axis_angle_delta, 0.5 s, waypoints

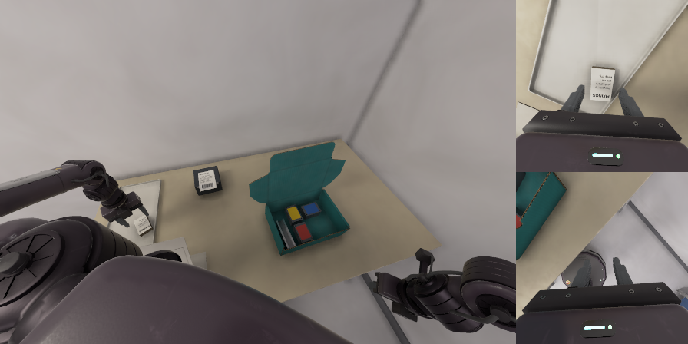R 333 -249 142, 20 0 -98, 0 -100 0, 40. L 195 620 67, -1 0 -100, 92 -40 0, 64. Base. Head 26 49. Camera 123 35 719, 59 29 -75, 43 -90 0

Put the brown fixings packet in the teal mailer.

right position: 0.1 0.0 0.0; rotation: 0.39 0.92 0.05 0.1
left position: 0.2 0.2 -4.5
base: 0.0 0.0 0.0
